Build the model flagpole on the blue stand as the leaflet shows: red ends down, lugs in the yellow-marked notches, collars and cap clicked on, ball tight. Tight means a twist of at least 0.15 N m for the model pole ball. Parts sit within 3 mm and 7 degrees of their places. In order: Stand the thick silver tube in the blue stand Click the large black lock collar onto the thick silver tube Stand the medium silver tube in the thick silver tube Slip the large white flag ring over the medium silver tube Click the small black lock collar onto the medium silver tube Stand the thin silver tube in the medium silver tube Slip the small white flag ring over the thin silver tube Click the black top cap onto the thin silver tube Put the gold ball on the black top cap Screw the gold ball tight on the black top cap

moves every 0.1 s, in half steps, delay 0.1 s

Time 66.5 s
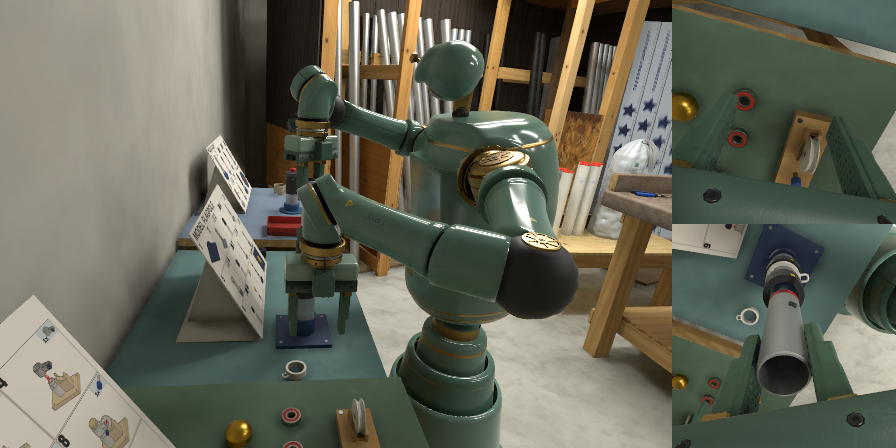C519 R491559457500600500568500573031e497517528 L501597391500600498599500517069e560546350

R500526500
R502522500
R502518500
R502514500
R500508500
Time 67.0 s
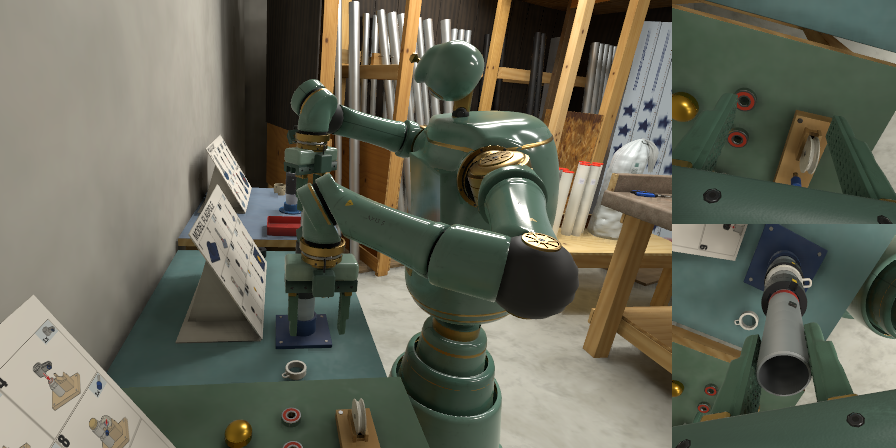C519 R491565457500600500568501574031e496521529 L501597391500600498599500517069e560546350

hold
hold
hold
R502514502
R502530502
R502540502
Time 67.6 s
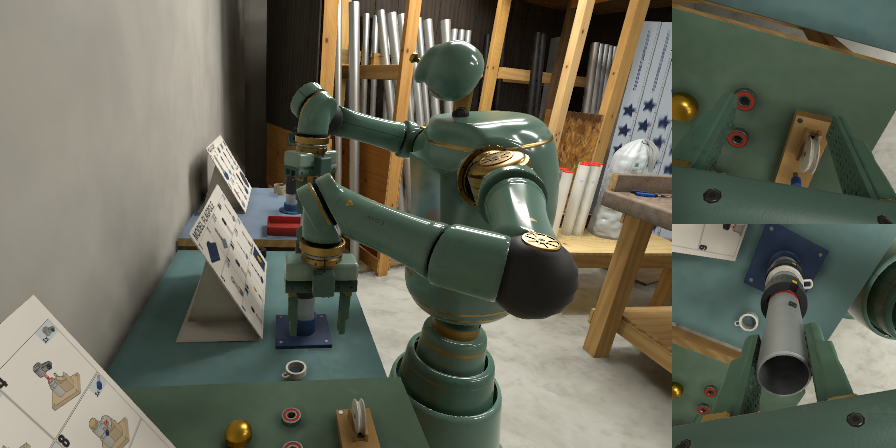C519 R491566457500600499568501574031e496523529 L501597391500600498599500517069e560546350

R500538500
R502532500
R502522500
R500512500
hold
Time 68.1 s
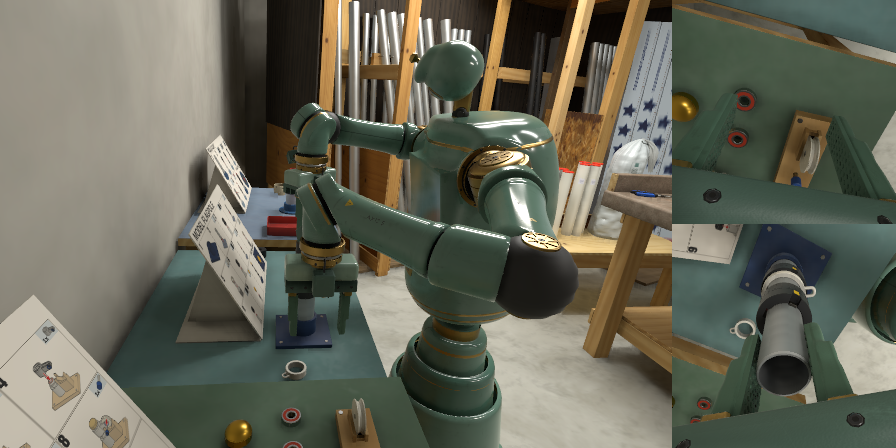C519 R492576457500600500568501574031e495529530 L501597391500600498599500517069e560546350

hold
R500504502502500500521
hold
hold
R502498500
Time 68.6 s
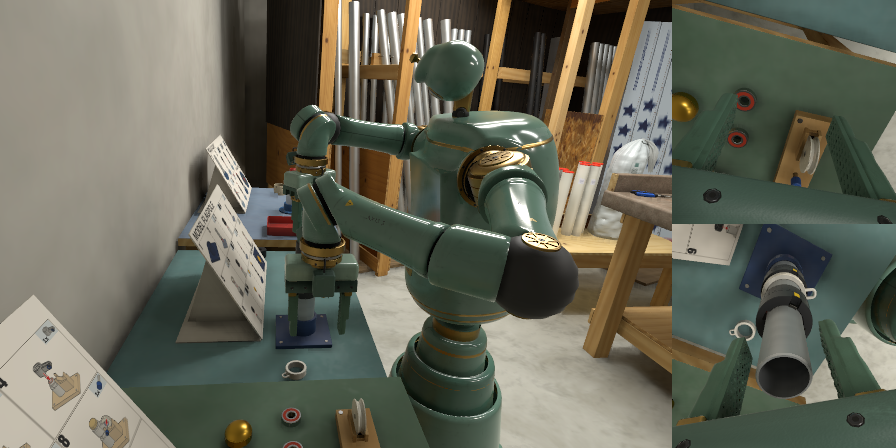C519 R491577457500600500568500574052e495529530 L501597391500600498599500517069e560546350

R502494500 L500500502
R502480500 L495510514500504500500
R500460500 L491522528502512500500
R498432504 L484538545502536500500
R495418516 L479550559502560500500e453554528
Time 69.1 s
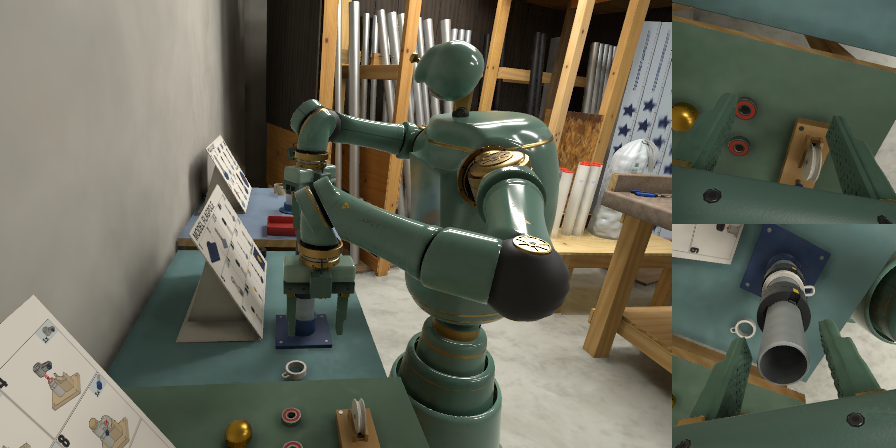C519 R491573457500600500568500574052e495526529 L500599394500600498599500513069e557548351

R480446547 L475560569500576500500e448562534
R464492580 L475566573500582502500
R458526592 L475572571502584502500
R462540586e490532584 L477576565502584500500
R464548580e494538578 L482580551502580500500
